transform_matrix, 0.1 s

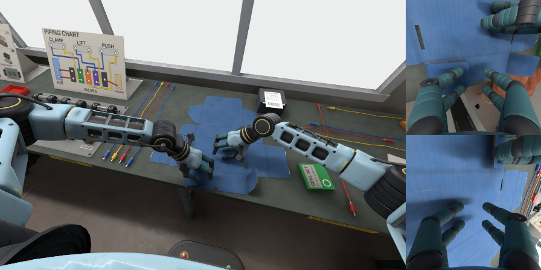R 486 16 30, -1 58 -82, -2 82 58, 32, tips 19 -24 131, 19 24 131, -19 24 131, -19 -24 131. L 372 60 47, 2 -50 -87, 5 -87 50, 32, tips 19 24 131, 19 -24 131, -19 -24 131, -19 24 131. Base. Head 11 52. Camera 125 16 579, 61 12 -78, 20 -98 0
right matrix: -1.000 -0.023 -0.014 0.486 -0.027 0.817 0.577 0.016 -0.002 0.577 -0.817 0.030; gripper: 0.032; thumb: 0.019 -0.024 0.131; index: 0.019 0.024 0.131; middle: -0.019 0.024 0.131; ring: -0.019 -0.024 0.131
left matrix: 0.998 0.050 0.023 0.372 0.055 -0.867 -0.496 0.060 -0.005 0.497 -0.868 0.047; gripper: 0.032; thumb: 0.019 0.024 0.131; index: 0.019 -0.024 0.131; middle: -0.019 -0.024 0.131; ring: -0.019 0.024 0.131
base: 0.000 0.000 0.000
head: 0.196 0.900

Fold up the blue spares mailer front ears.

right matrix: -1.000 -0.023 -0.019 0.485 -0.030 0.816 0.577 0.015 0.002 0.578 -0.816 0.022; gripper: 0.044; thumb: 0.019 -0.036 0.132; ring: -0.019 -0.035 0.133
left matrix: 0.998 0.050 0.026 0.373 0.056 -0.865 -0.498 0.058 -0.002 0.499 -0.867 0.036; gripper: 0.031; thumb: 0.018 0.025 0.131; index: 0.019 -0.023 0.130; ring: -0.019 0.025 0.131
